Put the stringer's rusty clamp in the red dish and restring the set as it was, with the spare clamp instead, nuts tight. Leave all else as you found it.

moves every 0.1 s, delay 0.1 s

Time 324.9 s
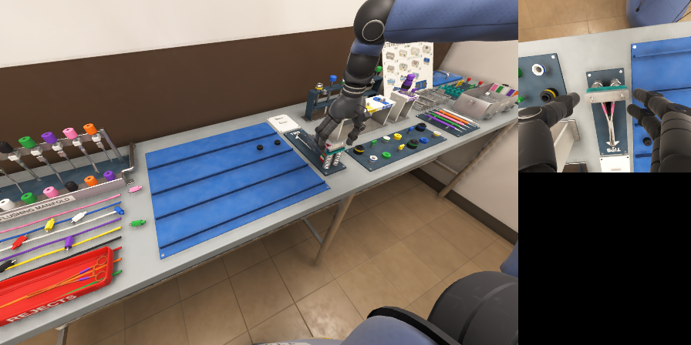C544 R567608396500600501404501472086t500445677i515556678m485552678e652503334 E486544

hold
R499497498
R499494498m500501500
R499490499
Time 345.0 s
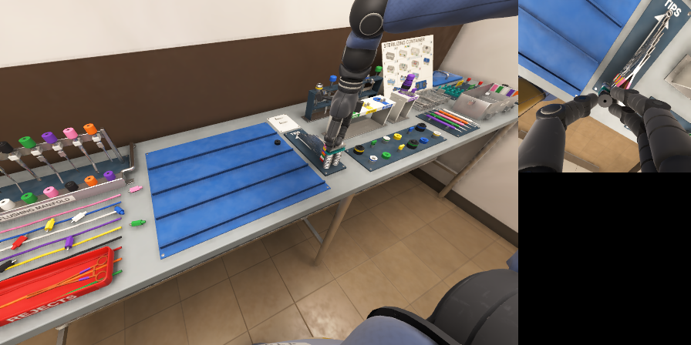C544 R561603392500600500555501583018t500477677i515517678m485516679e646488331 E486544

R499499499500504499500i500495500m500499500
R499499499500509500500i500498500
R499498499500523500500t500506498i500497498m500495498
R499498498500538500500t500510497i500495498m500492497e503507501
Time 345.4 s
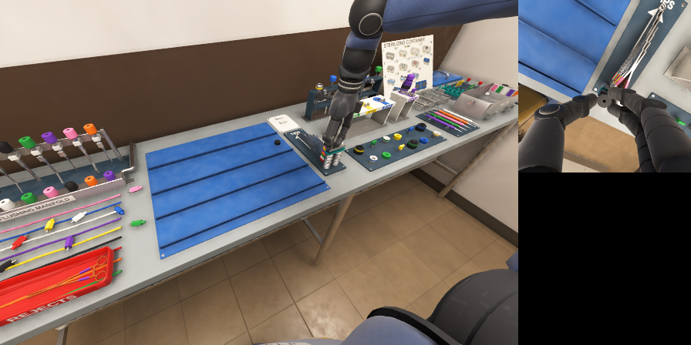C544 R561603392500600500565500576016t500477677i515514679m485516679e646488331 E486544

R499499498500545500500t500510496m500491496
R500498498500546500500t500510496i500494497m500490496e504507501
R500498499500545500500t500511496i500493497m500489496
R499498498500545500500e502506502
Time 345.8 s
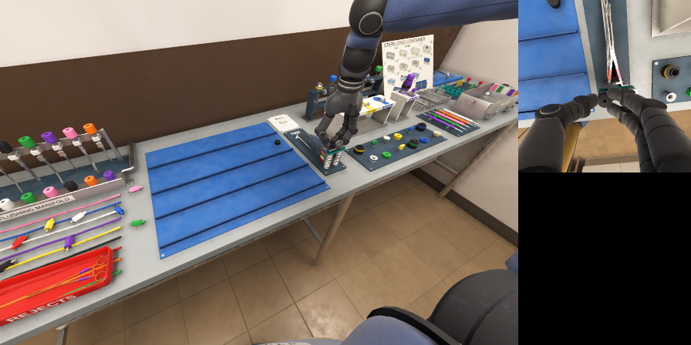C544 R561603392500600499600500510013t500479676i515513677m485515678e647491332 E486544

R499498498500546500500
R499498498500546500500e503507502
R499498498500546500500
R499498498500546500500e502506501
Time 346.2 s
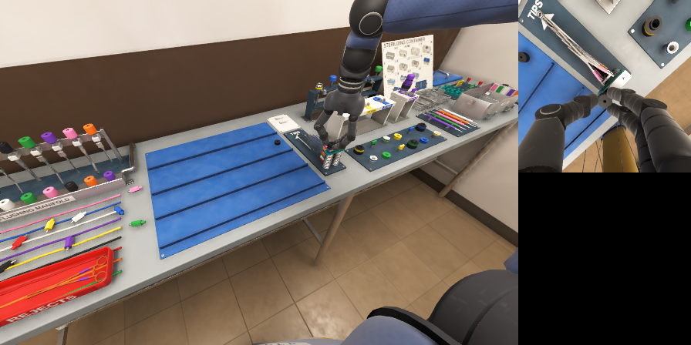C544 R561603392500600499587500450013t500479676i515513677m485515678e648492332 E486544

R499498498500545500500
R498498498500545499500
R498498498500546499500e502505502
R498498499500546500500
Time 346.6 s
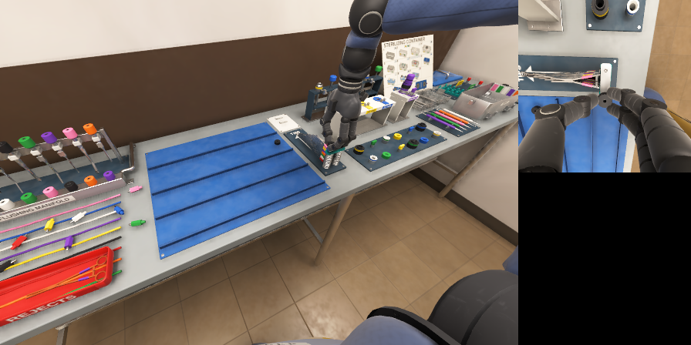C544 R561603392500600499533499406013t500479676i515513677m485515678e648495333 E486544

R498498498500545500500e503506501
R498498499500545500500
R498498499500546500500e502505501
R498499499500546500500
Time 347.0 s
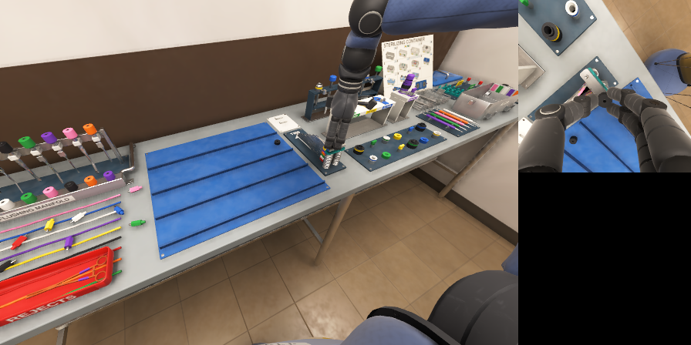C544 R561603391500600499464499407013t500479676i515513677m485514678e649496333 E486544

R498499499500545500500e502506501
R498498499500545500500
R498498499500546500500e502506501
R498499499500546500500
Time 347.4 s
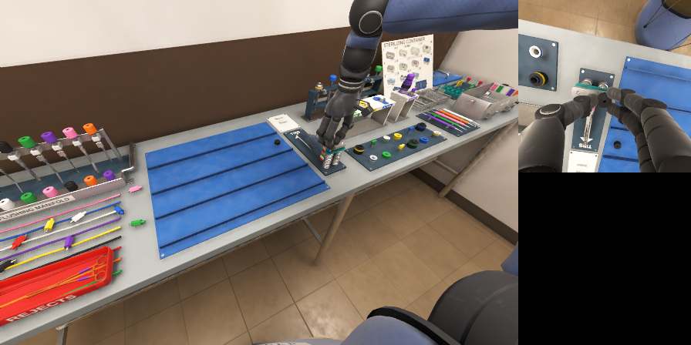C544 R561603391500600499412500452013t500479677i515513677m485514678e649498334 E486544

R498498499500545500500e502505501
R499498500500545500500
R499499500500546499500e502505502
R499499499500546500500
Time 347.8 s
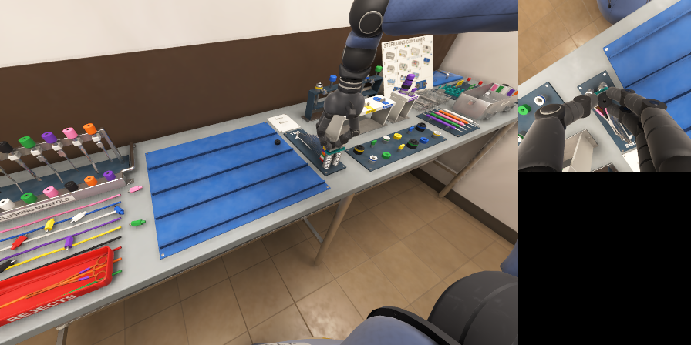C544 R561603391500600499402500520013t500479676i515513677m485514678e650499334 E486544

R499499499501546500500e503506500
R499499499500546500500
R499498499500545500500e501505501
R499499500500545500500
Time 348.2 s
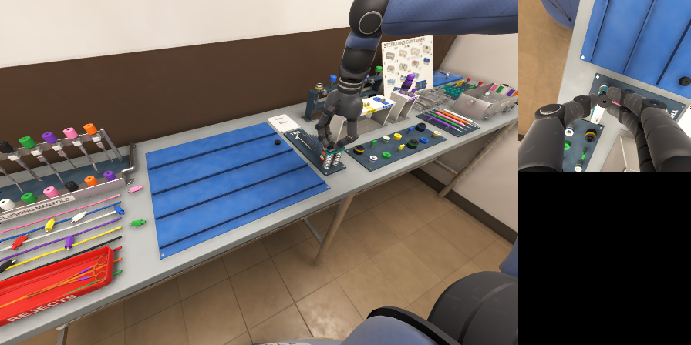C544 R561603391500600500446500584013t500479677i515513677m485514678e651501335 E486544

R499499499500546500500e502505501
R499499499500546500500
R499499499500535500500
R500498499500516500500
